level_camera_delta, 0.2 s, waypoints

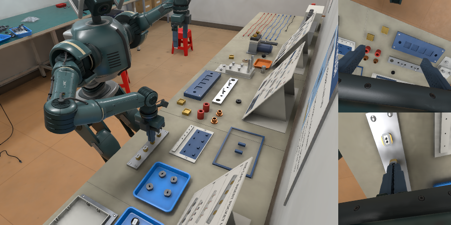R -96 683 731, 0 100 2, 86 1 -51, 2. L 40 403 1092, 0 100 0, 39 0 92, 110. Base. Camera 725, -2 60 80, 100 3 0

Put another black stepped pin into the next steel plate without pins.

R499501500499499500510 L500500499 B500499500
